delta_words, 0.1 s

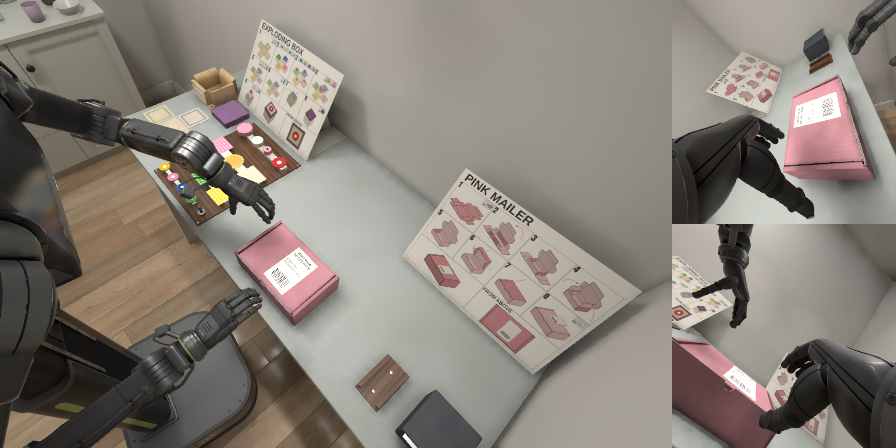R -158 734 283, 57 62 54, 45 -79 42, 61, tips 12 2 104, 18 76 105, 4 77 106, -10 77 102, -23 77 91. L -174 707 506, 6 100 -2, -97 6 25, 81, tips 12 8 104, 18 -87 105, 4 -88 105, -11 -88 102, -23 -86 87. Base. Camera 858, 4 82 57, 100 -5 0

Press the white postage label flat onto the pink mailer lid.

done
